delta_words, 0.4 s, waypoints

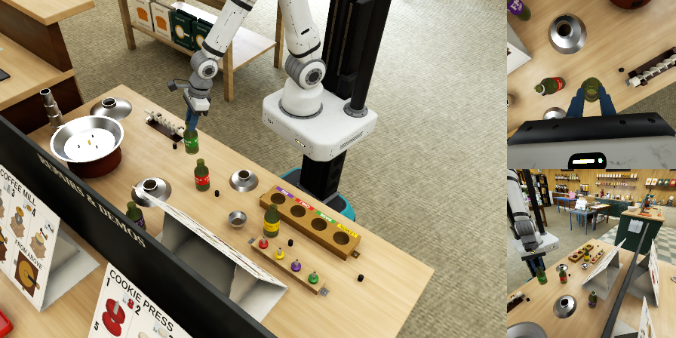R -193 905 1083, -26 96 -12, -42 -1 91, 25. Camera 1086, 1 72 70, 100 -2 0

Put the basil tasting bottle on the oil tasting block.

R right 110 up 47 near 82 ccw 19 close 25
